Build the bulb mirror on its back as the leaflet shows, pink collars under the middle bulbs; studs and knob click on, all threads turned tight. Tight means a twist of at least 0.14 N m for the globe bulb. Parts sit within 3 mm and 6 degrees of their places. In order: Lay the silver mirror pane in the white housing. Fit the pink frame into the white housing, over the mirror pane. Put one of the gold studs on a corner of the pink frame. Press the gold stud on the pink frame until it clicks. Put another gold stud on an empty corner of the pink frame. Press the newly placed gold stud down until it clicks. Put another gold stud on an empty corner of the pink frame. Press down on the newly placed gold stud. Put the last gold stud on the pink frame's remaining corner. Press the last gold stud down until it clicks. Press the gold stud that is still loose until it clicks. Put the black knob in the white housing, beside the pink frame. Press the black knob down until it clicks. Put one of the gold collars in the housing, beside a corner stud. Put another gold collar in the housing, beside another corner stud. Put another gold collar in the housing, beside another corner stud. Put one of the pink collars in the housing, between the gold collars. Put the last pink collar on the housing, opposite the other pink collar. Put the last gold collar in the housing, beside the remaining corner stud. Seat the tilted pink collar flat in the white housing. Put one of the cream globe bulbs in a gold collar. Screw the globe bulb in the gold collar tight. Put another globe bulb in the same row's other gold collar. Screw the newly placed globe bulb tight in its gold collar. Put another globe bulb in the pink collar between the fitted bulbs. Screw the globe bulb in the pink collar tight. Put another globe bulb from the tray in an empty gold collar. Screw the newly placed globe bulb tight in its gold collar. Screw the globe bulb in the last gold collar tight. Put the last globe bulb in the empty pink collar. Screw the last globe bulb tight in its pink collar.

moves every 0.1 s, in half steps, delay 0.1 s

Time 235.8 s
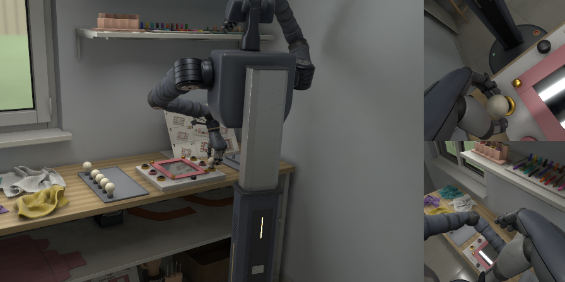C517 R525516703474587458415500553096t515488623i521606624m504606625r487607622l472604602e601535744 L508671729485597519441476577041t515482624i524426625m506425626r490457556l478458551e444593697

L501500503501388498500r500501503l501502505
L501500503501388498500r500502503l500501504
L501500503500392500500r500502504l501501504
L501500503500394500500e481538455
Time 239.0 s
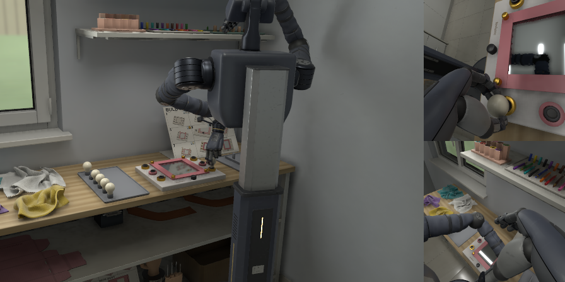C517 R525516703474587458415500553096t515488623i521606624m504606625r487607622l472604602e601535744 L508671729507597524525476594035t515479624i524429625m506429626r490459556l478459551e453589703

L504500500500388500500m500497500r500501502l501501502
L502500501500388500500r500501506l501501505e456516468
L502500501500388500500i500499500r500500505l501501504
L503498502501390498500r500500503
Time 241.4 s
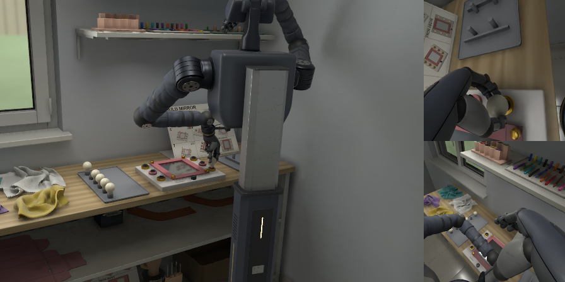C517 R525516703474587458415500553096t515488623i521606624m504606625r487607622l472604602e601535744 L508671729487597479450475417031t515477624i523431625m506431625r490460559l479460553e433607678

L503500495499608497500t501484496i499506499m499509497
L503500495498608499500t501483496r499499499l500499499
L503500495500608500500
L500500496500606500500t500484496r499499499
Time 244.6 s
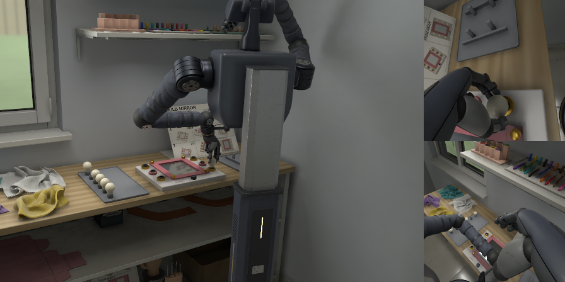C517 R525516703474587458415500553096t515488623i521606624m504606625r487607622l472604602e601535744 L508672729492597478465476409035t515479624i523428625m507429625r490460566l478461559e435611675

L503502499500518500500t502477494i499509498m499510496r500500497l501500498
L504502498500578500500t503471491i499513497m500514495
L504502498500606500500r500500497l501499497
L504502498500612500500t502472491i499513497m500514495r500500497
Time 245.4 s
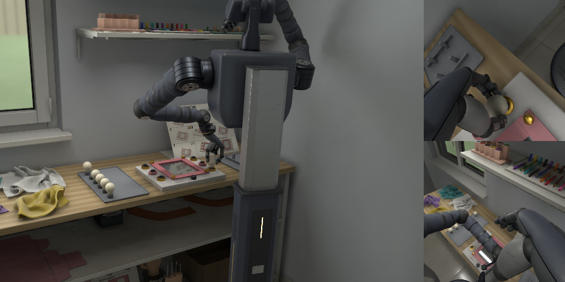C517 R525516703474587458415500553096t515488623i521606624m504606625r487607622l472604602e601535744 L508672729476597494407475473030t516476624i523431625m506431625r490460560l479460555e433600684

L500502496498612499500t499490498i500503499m500504499l500499498
L500502496498612499500t498493499i500502500m500503500l500499498
L499502497498612499500m500503499r499499499
L498502496500612500500t496491498m500504499l500499499e545484537
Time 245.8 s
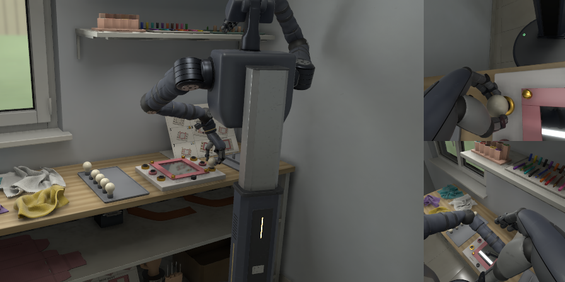C517 R525516703474587458415500553096t515488623i521606624m504606625r487607622l472604602e601535744 L508672729479597513417475551031t518477624i524430625m506430625r490459558l479459552e440596692

L498500496499612502500t496492498m500503499r500499499
L496500495499614502500t497493498r500499499
L497500498497614501500e541478530
L496500500499610502500t498494499m500502499r500499500
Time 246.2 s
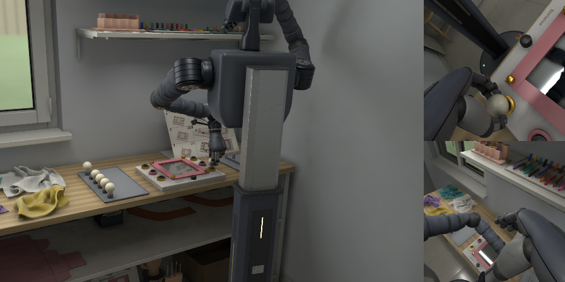C517 R525516703474587458415500553096t515488623i521606624m504606625r487607622l472604602e601535744 L508672729494597524473475593031t516476624i524429626m506431625r490458557l478458551e449593700

L496500500499584502500t499497500i500501500m500501500r500500501
L498500499499548502500t500501500i500499500m501500500r500501500
L501500498500488500500t500502500i500498500m500498500
L504500498500426500500t500503500i500497500m500497500e484514488
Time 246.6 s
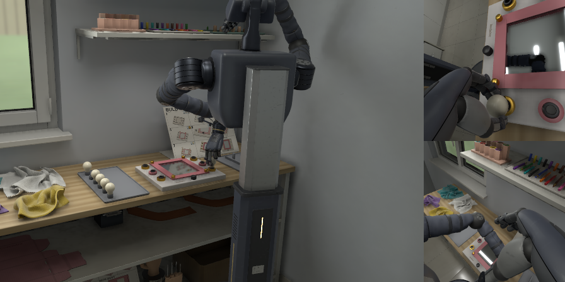C517 R525516703474587458415500553096t515488623i521606624m504606625r487607622l472604602e601535744 L508672729511597522542476587033t516478624i524429626m506430626r490458557l478458551e454589704

L503502499500394500500t500503500i500496500m499496500
L503500502500386500500t499499500i500503500m500502500r500501505l500502504
L503500499498412499500t499494499i499505499m500504499r500501509l501503508e470512479
L501500498500450500500t499499500i500502500m501501500
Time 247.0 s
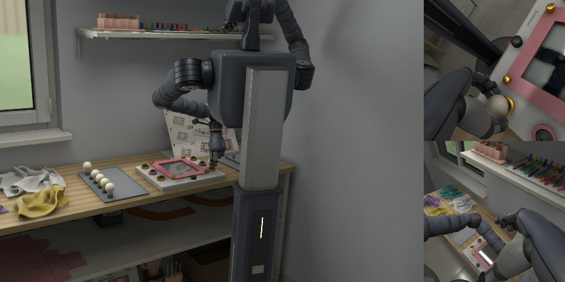C517 R525516703474587458415500553096t515488623i521606624m504606625r487607622l472604602e601535744 L508672729494597524477476594039t516480624i524426626m506427626r490459558l478459552e449593699

Lt500496500i500502500m500502500r500500505
L500500500501500498500t502483496i499508498m500508497r500500499l500499500
L500500500501506498500t504470491i498515496m500514495r500500497l500500497
L501500498500508500500t504465488i498517495m500516494l501500497
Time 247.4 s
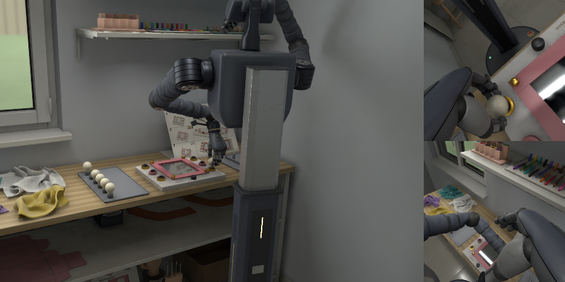C517 R525516703474587458415500553096t515488623i521606624m504606625r487607622l472604602e601535744 L508672729489597522457476587032t514478624i524431625m506431625r490460565l479461559e447594698

L499498497500540500500t504467488r500500497l501499497
L497498498500584500500t504466488i498518495r500500497l501499498
L495500497499608502500t501468488i498517495l500500498
L493500500499614502500t498471490i498516495m499512495r500500497l500500498e534476525
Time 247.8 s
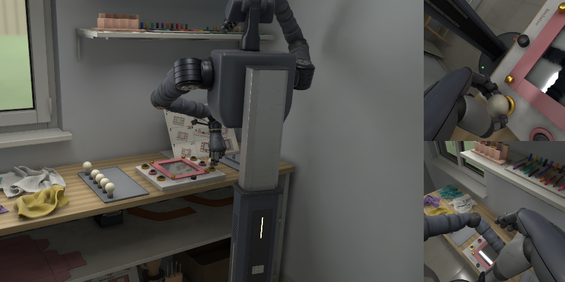C517 R525516703474587458415500553096t515488623i521606624m504606625r487607622l472604602e601535744 L508672729497597525487475596029t518476624i524431625m506433625r490460561l479460555e450593700

L493498500499582502500t494475492i498514496m500509496l500500498
L496498500499536502500t488479494i499512497m501508497r500499497l500499498
Lt484482495i499511497m501507497l500499498
L503500499t484484496i499509498m501507498
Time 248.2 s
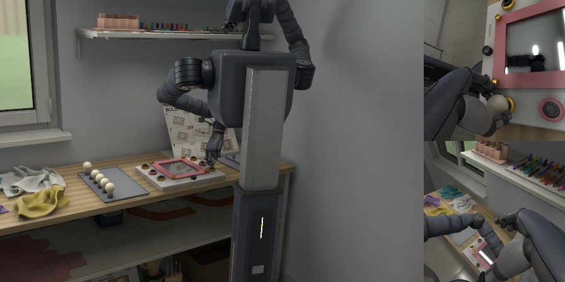C517 R525516703474587458415500553096t515488623i521606624m504606625r487607622l472604602e601535744 L507672729510597522541475588027t524475624i524432625m505432625r490459558l479460553e454589703

Lt486484495i499507498r499499499l500499499
Lt493487497i500506499
L506500499498496499500t495494499i500503500m500504499
L506498499498488499500t500501500i500499500m499500500r501501500l500501500
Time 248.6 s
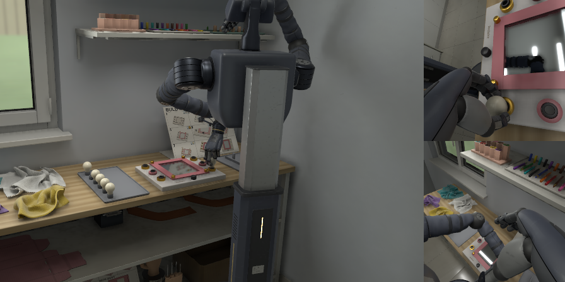C517 R525516703474587458415500553096t515488623i521606624m504606625r487607622l472604602e601535744 L507672729510597522542476588028t522475624i524433625m506431625r490458556l478458551e454589704

L500484496500486500500t500502500i499498500m500498500
L493468493501488498500t500503500i499497500m500497500
L462466486501476498500t500504500i500497500m500496500
L426480476500458500500t497507500i500493500m500493500r499500503l500500501
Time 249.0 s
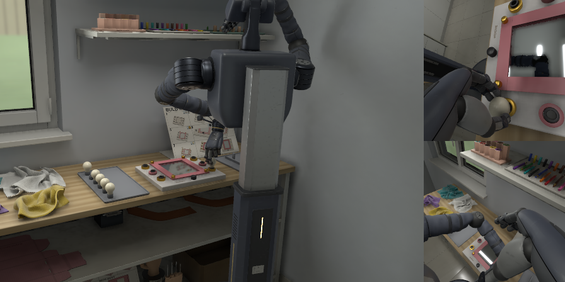C517 R525516703474587458415500553096t515488623i521606624m504606625r487607622l472604602e601535744 L506669729508597523534476591033t522478624i524430626m505429626r491459556l478459551e452588703

L404492469500446500500t495506500i500493500r499501504l501501505e404488450
L397498465500442500500t495504500m501496499r499500507e404490439
L399500466500440500500t496501500r500500505l500501503e407490429
L402500465498442499500m501500500r500501503l500500502e415488424
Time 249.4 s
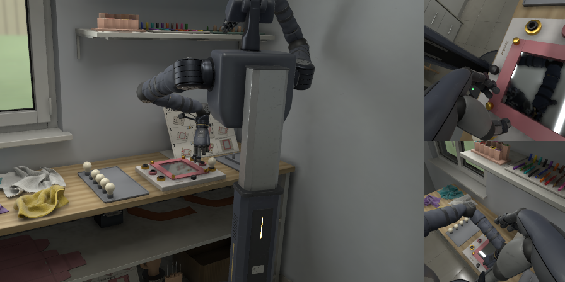C517 R524516703474587458415500553096t515488623i521606624m504606625r487607622l472604602e601535744 L487666722499597525498475597047t518484624i524423626m505422625r490460561l479460555e432585693

L402500465498442499500r500500502l500500502
L401500467500442500500t499500500r500500502
L401500467500442500500l500500502
L399500466500442500500
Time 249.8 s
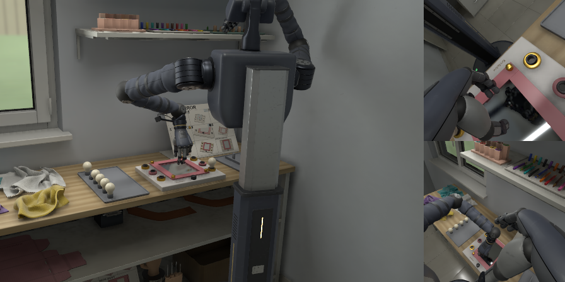C517 R525516703473587458415500553096t515488623i521606624m504606625r487607622l472604602e601535744 L465666715489597522456476586047t516484624i524422626m506422625r490460565l478461558e414583674

L398500468500442500500
L401500467500442500500l501500501e463474419
L399500469499444502500e470472423
L399500469499444502500e477476427
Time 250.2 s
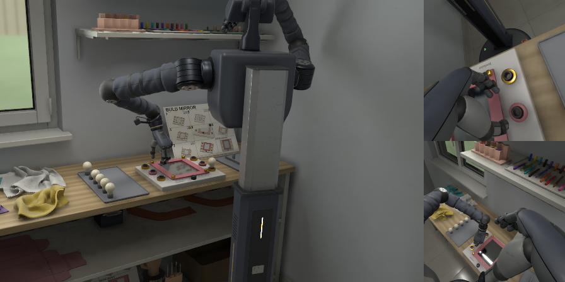C517 R525516703474587458415500553096t515488623i521606624m504606625r487607622l472604602e601535744 L442666707481597515422476558047t515484624i524422626m506422625r490460566l478461559e404578655

L399500469500442500500e482478430
L398500468500442500500e486476435
L398500468500442500500
L399500469500442500500
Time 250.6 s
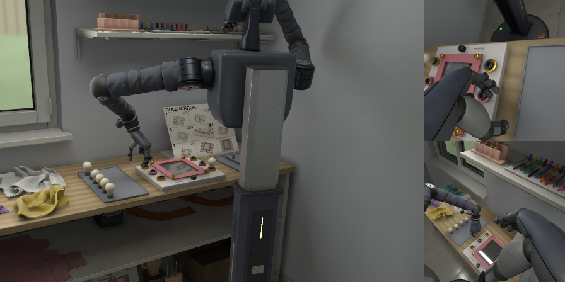C517 R525516703474587458415500553096t515488623i521606624m504606625r487607622l472604602e601535744 L419666700477597505405476520047t515484624i524422626m506422625r490460566l479461559e400573640

L399500469500442500500
L397500469502444501500
L398502468501444503500
L401502470499444502500
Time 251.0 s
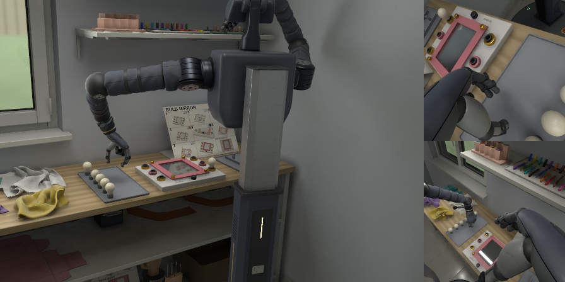C517 R525516703474587458415500553096t515488623i521606624m504606625r487607622l472604602e601535744 L397666693477597494406476477047t515484624i524422626m506422625r490460566l479461559e399570630

L425510477500458500500
L455520486500474500500
L480518495500488500500
L494508499
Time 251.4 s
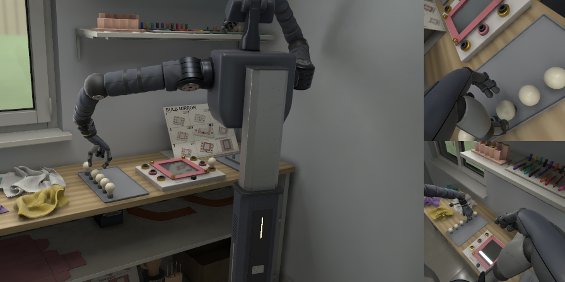C517 R525516703474587458415500553096t515488623i521606624m504606625r487607622l472604602e601535744 L380668687480597487418476448047t515484624i524422626m506422625r490460566l479461559e399571628

hold
hold
L500510500
L499524502
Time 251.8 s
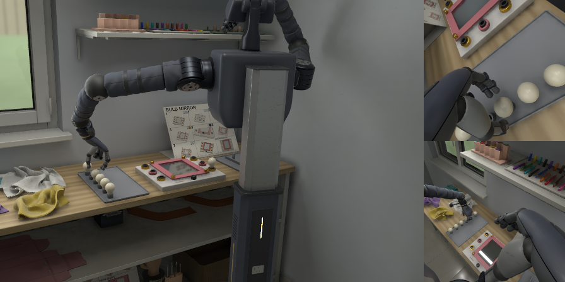C517 R525516703474587458415500553096t515488623i521606624m504606625r487607622l472604602e601535744 L379669687480597487419476447047t515484624i524422626m506422625r490460566l479461559e399571628

L501528503
L499526502t500496500i500505500m500505500e502508515
L500520500t500495500
L499512502t500495500i500505500m500505500
